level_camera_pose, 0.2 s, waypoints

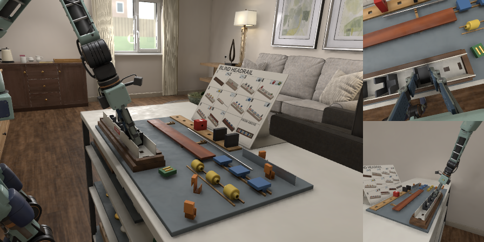R -149 302 828, 31 93 17, 47 0 -88, 39. Base. Camera 371, 1 28 96, 100 -2 0
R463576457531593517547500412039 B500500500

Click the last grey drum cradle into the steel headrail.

R463575457530594517547501412029
